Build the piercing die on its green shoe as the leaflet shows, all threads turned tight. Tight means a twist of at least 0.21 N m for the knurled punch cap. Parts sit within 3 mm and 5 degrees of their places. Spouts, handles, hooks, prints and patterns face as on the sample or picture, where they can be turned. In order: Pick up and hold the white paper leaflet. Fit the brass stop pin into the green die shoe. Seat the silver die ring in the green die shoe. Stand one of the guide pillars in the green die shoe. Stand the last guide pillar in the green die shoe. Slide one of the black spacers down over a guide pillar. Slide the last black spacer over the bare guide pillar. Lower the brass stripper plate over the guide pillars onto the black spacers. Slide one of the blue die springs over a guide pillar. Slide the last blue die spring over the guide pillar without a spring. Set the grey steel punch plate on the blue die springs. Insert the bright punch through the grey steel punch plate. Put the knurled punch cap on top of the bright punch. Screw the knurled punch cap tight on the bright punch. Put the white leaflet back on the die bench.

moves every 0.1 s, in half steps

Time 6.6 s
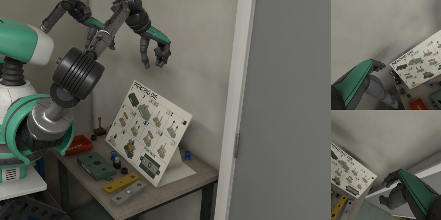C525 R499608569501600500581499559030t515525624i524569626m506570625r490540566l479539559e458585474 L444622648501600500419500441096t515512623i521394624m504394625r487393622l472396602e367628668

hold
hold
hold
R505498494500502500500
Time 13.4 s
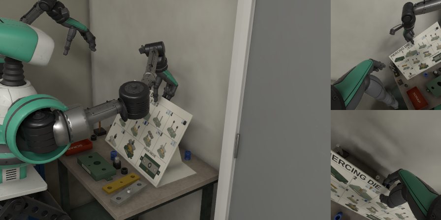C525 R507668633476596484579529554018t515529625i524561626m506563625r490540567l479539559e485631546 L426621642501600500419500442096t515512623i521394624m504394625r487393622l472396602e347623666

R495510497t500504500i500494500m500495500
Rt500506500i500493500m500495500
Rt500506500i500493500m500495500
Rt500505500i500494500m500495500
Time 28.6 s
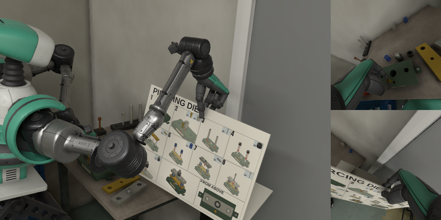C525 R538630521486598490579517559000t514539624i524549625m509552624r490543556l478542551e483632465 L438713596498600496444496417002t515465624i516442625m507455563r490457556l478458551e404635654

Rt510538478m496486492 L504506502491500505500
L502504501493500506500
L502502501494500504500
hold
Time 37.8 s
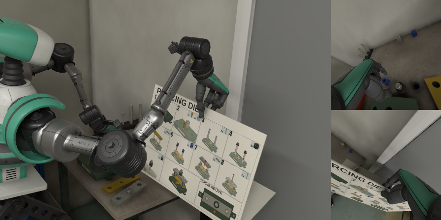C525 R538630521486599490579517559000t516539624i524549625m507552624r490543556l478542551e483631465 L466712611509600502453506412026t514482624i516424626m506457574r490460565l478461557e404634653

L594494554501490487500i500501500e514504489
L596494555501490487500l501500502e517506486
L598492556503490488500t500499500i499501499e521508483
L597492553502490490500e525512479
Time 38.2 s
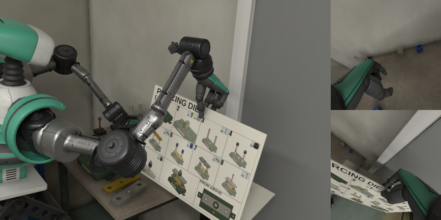C525 R538630521486598489579517559000t516539624i524549625m507552624r490543556l478542551e483632465 L487711623517599505460511409025t515481624i515426626m506457574r490460566l479461559e407635651

L597494553502490490500e530514472
L597494553503490488500t500499500i500501500e532516468
L597494553503490488500e535520463
L595494552503490488500e538524456
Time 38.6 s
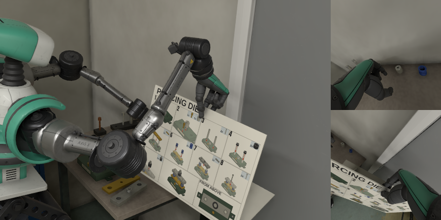C525 R538630521486598489579517559000t516539624i524549625m507552624r490543556l478542551e483632465 L508709635523597508468515406024t515480624i515426625m506457574r490460566l479461560e414638644

L591496551503490488500e539528448
L574512540505492489500
L553526529505492489500
L527532513e516544470
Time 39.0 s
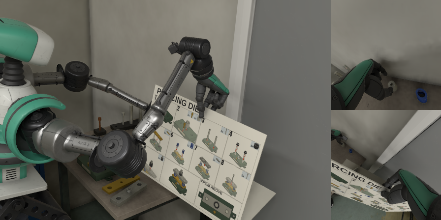C525 R538630521486598489579517559000t516539624i524549625m507552624r490543556l478542551e483631465 L523712643528595512475519405023t515480624i515426625m506457574r490460566l479461560e422646633

L507528503503498495500e506534487
L500518500502498496500e501518494
hold
hold
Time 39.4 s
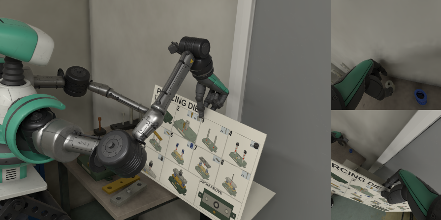C525 R538630521486598489579517559000t516539624i524549625m507552624r490543556l478542551e483631465 L523716643530595513476520405023t515480624i515427625m506457574r490460566l479461560e422650631

hold
hold
L497516503500502500500e497516503
L493530506t500498500i500503500e494530504
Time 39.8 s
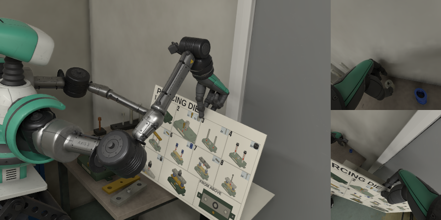C525 R538630521486598489579517559000t516539624i524549625m507552624r490543556l478542551e483632465 L523718643530595513475520405023t515480624i515427625m506457574r490460566l479461560e422651631

L494532504t500495500i500505500e494532499
L497522501i500505500e497522497
Lt500496500i500505500e499512497
L498502499t500496500i500505500
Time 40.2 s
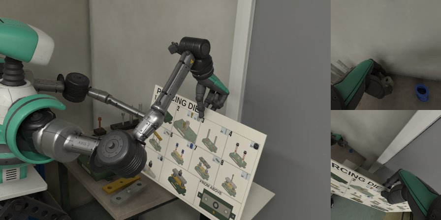C525 R538630521486598489579517559000t516539624i524549625m507552624r490543556l478542551e483632465 L523722644530595513475520405016t515475624i515432626m506457574r490460566l479461560e421656631

Lt500496500i500506500
Rt512538477i492477487 L498500499t500496500i499500500
Lt500496499i500506498r500500499
L498500499502500501500t501489497i502513496m500500498r500500497l500500498
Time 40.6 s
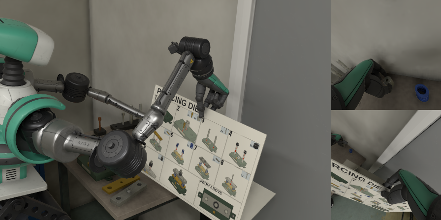C525 R538630521486598490579517559000t516539624i524550625m507552624r490543556l478542551e483632465 L523722644530595513475521405013t515473624i515433626m506457574r490460566l479461559e421656631

Lt501483495i503520494m500500497
Lt501482495i503519494m500500497r500500497l501500497
Li503519494m500500497r500500497
Lm500500497r500500497l501499498
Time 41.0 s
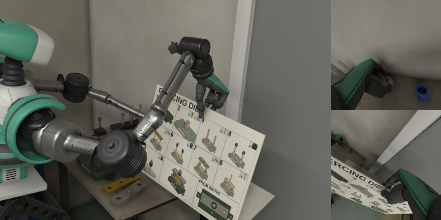C525 R538630521486598489579517559000t516539624i524550626m507552624r490543556l478542551e483632465 L522722644530595513475521405012t515472624i516435625m506457570r490460562l479461556e421656630

Lm500500497r500500497l500500498
Lm500500497r500500497l500500498
L500494500
L496474498t502482494m500500497r500499497l500499498
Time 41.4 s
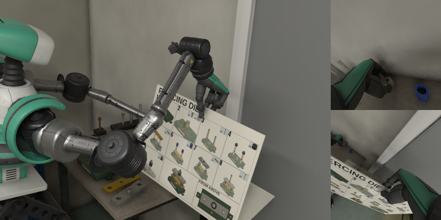C525 R538630521486598489579517559000t516539624i524550626m507552624r490543556l478542551e483632465 L522722643529595513475521405012t514473624i516436625m506456567r490460559l479460554e421656630

L489452495
L464438482
L434440466t503481494m500499498r499499499l500499498e465458561
L413458454e459464560
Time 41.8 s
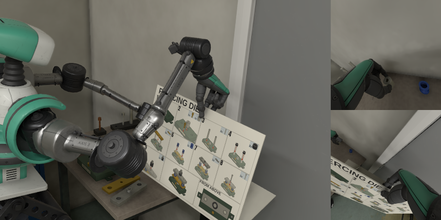C525 R538630521486598490579517559000t516539624i524550626m507552624r490543556l478542551e483632465 L513710638530594514475521405012t514472624i516436625m506456564r490459557l478459552e417650640

L403482449500498500500e460480550
L399494447m500499499r500498499e464490541
Rt511538478 L399494447e467492533
L397496446e472496527
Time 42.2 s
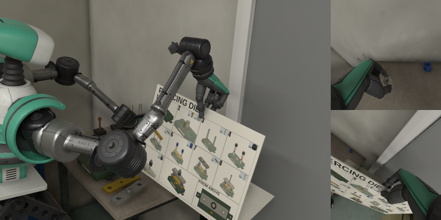C525 R538630521486598490579517559000t516539624i524550626m507552624r490543556l478542551e483632465 L492708627530594514476521405012t514472624i516436625m506455563r490457556l478459551e409646649

L398494444e477500520
L398496444e482504516
L400494445501498503500t504481494e486508511
L399496447e491510505
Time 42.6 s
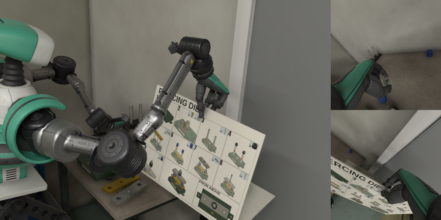C525 R538630521486598489579517559000t516539624i524550626m507552624r490543556l478542551e483632465 L473708617530594514477521405013t514472624i516436625m506455562r490457556l478459551e404647653

L400496445e497512501
L400496445e510496492
L403500447e530462478
L423510458e536458470
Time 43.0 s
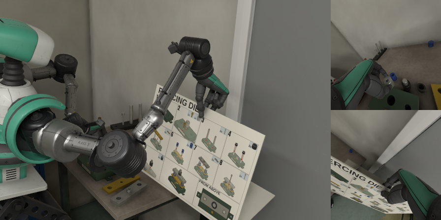C525 R538630521486598489579517559000t516539624i524550626m507552624r490543556l478542551e483632465 L450707604530594514477521405013t515472624i516436625m506455562r490457556l478459551e406645652

L443526470499498502500e531480470
L468530483e522498477
L487526494e513504486
L496514500e503508493
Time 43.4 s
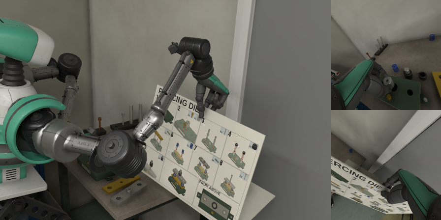C525 R538630521486598489579517559000t516539624i524550626m507552624r490543556l478542551e483632465 L444714601529595514478521405013t515472624i516436625m506455562r490457556l478459551e411642647

L498504499e501504498
hold
hold
hold
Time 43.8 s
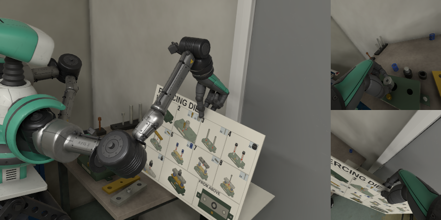C525 R538630521486598490579517559000t516539624i524550626m507552624r490543556l478542551e483632465 L444714601529595514477521405012t515472624i516436625m506455562r490457556l478459551e411643647

hold
hold
L503500499497500501500
L505502498492500503500
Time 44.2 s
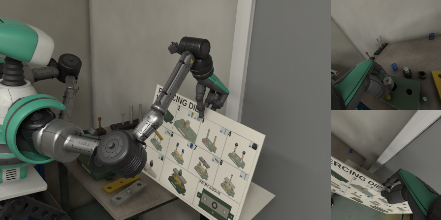C525 R538630521486598490579517559000t516539624i524550626m507552624r490543556l478542551e483632465 L445714601528595512477519404012t515472624i516436625m506455562r490457556l478459551e411643647

L503504497492500503500
L501502498493500501500
hold
L500498500
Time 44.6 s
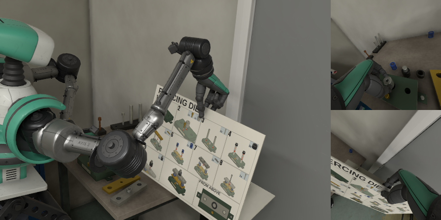C525 R538630521486598489579517559000t516539624i524550626m507552624r490543556l478542551e483632465 L445715601527596508477515404012t515472624i516436625m506455562r490457556l478459551e410643649

hold
hold
Rt510537478 L498498499
hold
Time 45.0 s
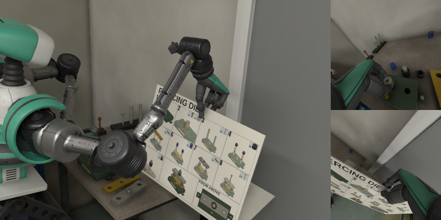C525 R538630521486598489579517559000t516539624i524550626m507552624r490543556l478542551e483632465 L445715600527596508477515404012t515472624i516436625m506455562r490457556l478459551e410643649

hold
L498506499499500502500
L496514498
L498516499
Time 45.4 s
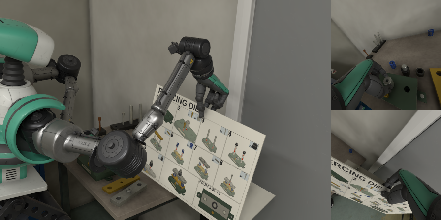C525 R538630521486598489579517559000t516539624i524550626m507552624r490543556l478542551e483632465 L445717600527596508477514404012t515472624i516435625m506455562r490457556l478459551e410644648

L498514499
L498510499
hold
hold
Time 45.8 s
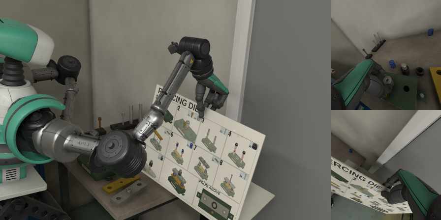C525 R538630521486598490579517559000t516539624i524550626m507552624r490543556l478542551e483632465 L445718600527596508477515404012t516472624i516435625m506455562r490457556l478459551e410645648

hold
L498510499t504473491i504526490m500500501
L498516499t504468487i505531486
L498518499i504532486
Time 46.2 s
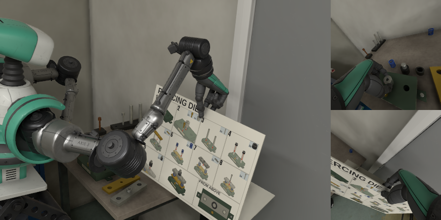C525 R537630521486599490579517559000t516539624i524550626m507552624r490543556l478542551e483632465 L445719600527596508477515404011t516471624i517435625m506455563r490457556l478459551e410646648

L498518499i502533485
Li505532486m500500499
hold
hold
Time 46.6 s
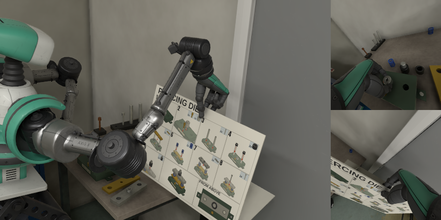C525 R538630521486598489579517559000t516539624i524550626m507552624r490543556l478542551e483632465 L445720600527596508477515404011t516471624i515435625m506455563r490457556l478459551e410647648

hold
L498504499t502484495i503517495
L498500499t500501500i500501500
Li500499500
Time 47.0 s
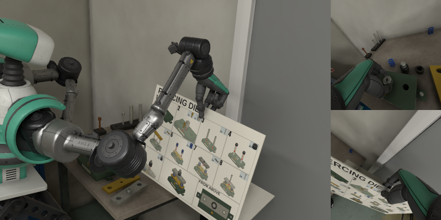C525 R538630521486598489579517559000t516539624i524550626m507552624r490543556l478542551e483632465 L445720600527596508477515404013t516472624i515433626m506455562r490457556l478459551e410647648

L499498502t500502500i500499500
Li500499500
Lt500502500i500498500
Lt500507500i500493499m500501504r500502503l500500502
